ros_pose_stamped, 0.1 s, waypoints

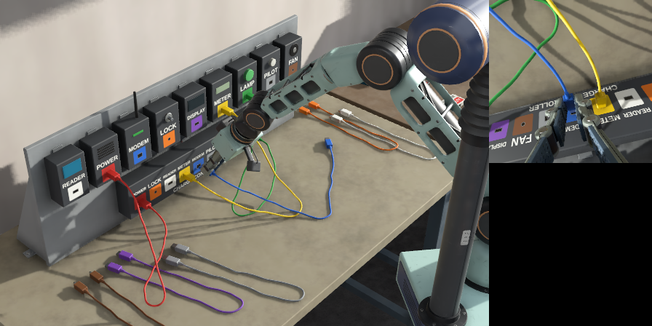R 503 517 94, 44 37 -81, -65 76 0, 15. Base. Camera -1042 616 1209, 81 -9 -58, -12 -99 0
pose: {position: {x: 0.5027, y: 0.5165, z: 0.0941}, orientation: {x: -0.329, y: 0.894, z: 0.104, w: 0.286}}
gripper: {position: 0.0147}
base: {forward: 0.0000, left: 0.0000, turn_left: 0.000}

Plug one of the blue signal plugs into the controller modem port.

pose: {position: {x: 0.5108, y: 0.5231, z: 0.0942}, orientation: {x: -0.332, y: 0.892, z: 0.109, w: 0.287}}
gripper: {position: 0.0000}
